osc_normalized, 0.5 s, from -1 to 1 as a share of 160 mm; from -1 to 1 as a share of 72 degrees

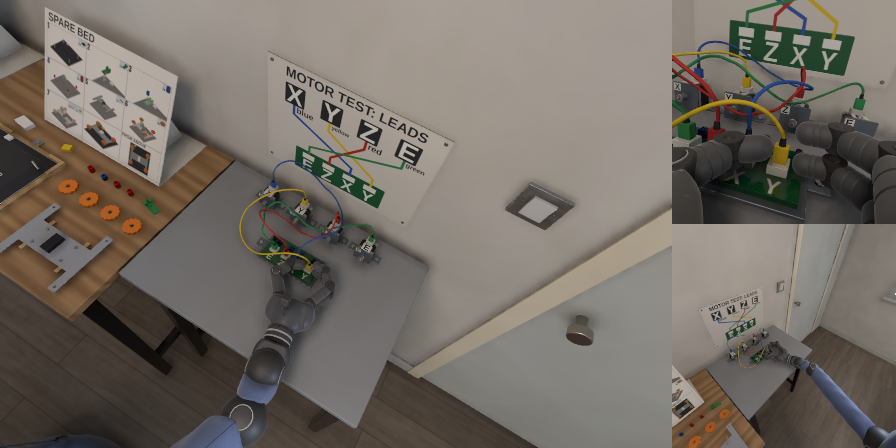R 872 -399 40, 99 13 -7, 14 -99 9, 18, tips 0 -21 158, 15 19 160, -15 19 160. Base. Camera 493 -522 838, 54 12 -83, 43 -89 15

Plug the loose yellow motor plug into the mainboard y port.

[-0.132, -0.010, 0.019, 0.000, 0.000, 0.000, 0.50, 0.000, -0.073, 0.007, 0.000, 0.076, 0.007, 0.000, 0.079, 0.006, 0.000, 0.000, 0.000]
